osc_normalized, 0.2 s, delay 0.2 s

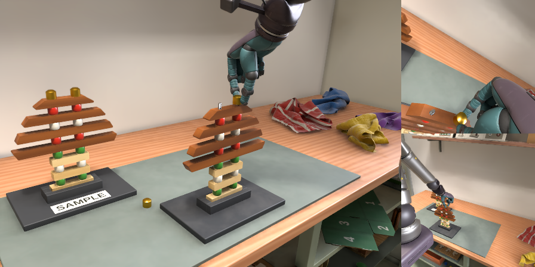R 469 59 247, 0 0 -100, 97 -26 0, 4, tips 16 32 124, 16 58 125, 7 45 70, -10 42 62, -22 41 56. Base. Camera 29 537 394, 71 -62 -33, -64 -77 4

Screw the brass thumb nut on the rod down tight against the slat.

[0.000, 0.000, 0.000, 0.000, 0.000, 0.000, 0.77, -0.057, 0.012, 0.000, 0.053, -0.013, 0.000, 0.000, 0.000, 0.000, 0.000, 0.000, 0.000, 0.000, 0.000, 0.000, 0.000, 0.000, 0.000]
